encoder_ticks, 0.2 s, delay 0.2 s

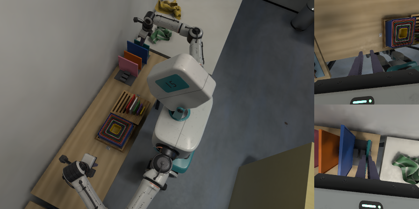R joints 107 73 -110 75 95 -78 4, 502 -546 985, 17 -1 -98, -4 -100 0, 7. L joints 90 85 -67 114 111 -104 35, 345 365 1088, 0 -21 -98, 0 -98 21, 24. Torso joints 398. Base. Camera 94 427 2172, 9 -43 -90, -91 -39 10
3270,2876,793,2905,3129,1163,2094,7,3075,3014,1283,3350,3306,863,2443,24,398,0,0,2048

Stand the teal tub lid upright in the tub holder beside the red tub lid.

3301,2872,817,2898,3126,1108,2092,0,3075,3014,1283,3350,3306,863,2443,24,398,0,0,2048
